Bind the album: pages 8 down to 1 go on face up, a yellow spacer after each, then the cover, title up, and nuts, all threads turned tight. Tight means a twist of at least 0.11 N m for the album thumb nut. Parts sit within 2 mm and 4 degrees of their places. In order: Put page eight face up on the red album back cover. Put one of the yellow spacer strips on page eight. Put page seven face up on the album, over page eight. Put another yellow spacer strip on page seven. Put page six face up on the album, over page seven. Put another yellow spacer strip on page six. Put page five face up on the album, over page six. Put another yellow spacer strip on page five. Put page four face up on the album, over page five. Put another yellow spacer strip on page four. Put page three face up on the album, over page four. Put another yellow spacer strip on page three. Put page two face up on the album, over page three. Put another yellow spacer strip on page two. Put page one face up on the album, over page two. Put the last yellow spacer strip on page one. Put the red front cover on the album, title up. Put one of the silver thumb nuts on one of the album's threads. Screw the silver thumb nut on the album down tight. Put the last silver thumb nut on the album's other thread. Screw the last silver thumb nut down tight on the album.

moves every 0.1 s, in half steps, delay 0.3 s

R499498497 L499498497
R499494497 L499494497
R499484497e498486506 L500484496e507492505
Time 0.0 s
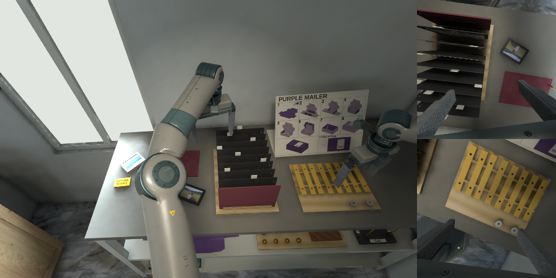C548 R618679360500600500596500527128e678591304 L493656398500600500404500472128e464602318

R499468497e498472506 L500470496e505476504
R499452497e496454505 L500452496e505458504
R499436497e497444503 L498438495e507450505
R499428497e496438500 L497428497e511446504
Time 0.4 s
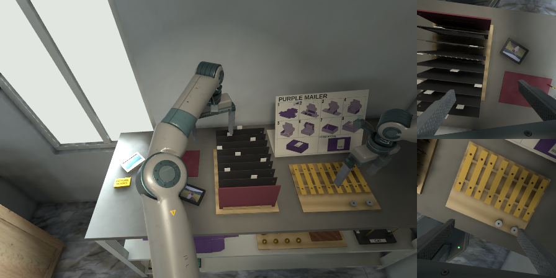C548 R618678360500600500596500527128e678591304 L493655398500600500404500472128e464602318

R499430497e497438503 L499430497e511446504
R499436497e496440505 L499436497e509446506
R497436497e496440505 L500438496e507446505
R497438497e496442505 L498440495e507446505
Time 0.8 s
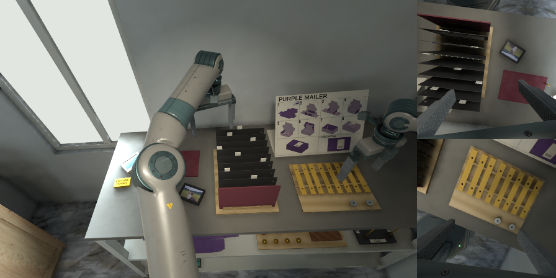C548 R618667360500600500596500528128e678580303 L493644398500600500404500472128e465592318

R497442497e498444506 L498442495e505448504
R499442497e498444506 L498442495e505448504
R499442497e498444506 L499442497e507448505
R499440497e498442506 L499442497e507448505
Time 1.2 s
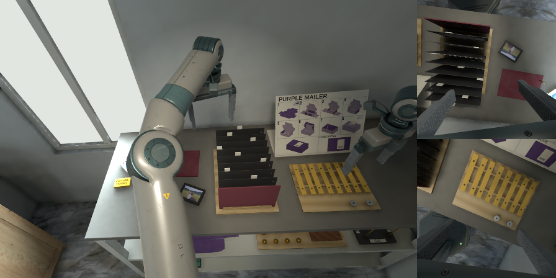C548 R617659360500600500596500527128e678573303 L493636398500600500404500472128e465585318

R500440496e496440505 L499440497e507448505
R500444496e498442506 L500444496e504448506
R500454496e496446509 L498454495e500452504
R499470497e498464510 L498470495e500468504
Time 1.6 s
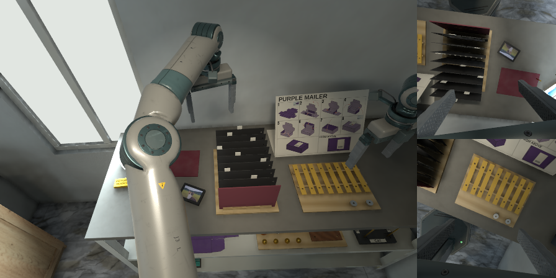C548 R618650360500600500596500527128e678564303 L493627398500600500404500472128e465576318

R499484497
hold
hold
hold
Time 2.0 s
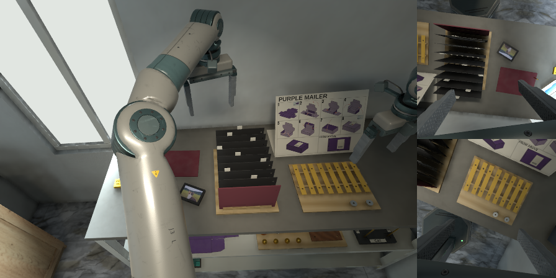C548 R618643360500600500596500527128e678555304 L493620397500600500404500472128e464567318

hold
B500501500
B503507498
B507516495
B511527492
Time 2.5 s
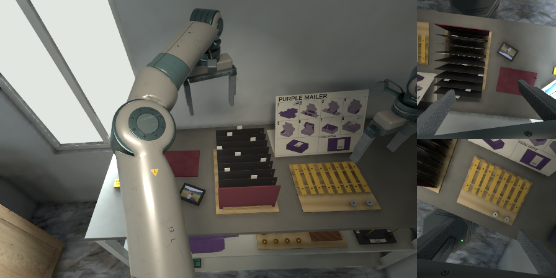C548 R618643360500600500596500527128e678555304 L493620398500600500404500472128e464566318

B515536490
B519545488
B523552486
B525558484
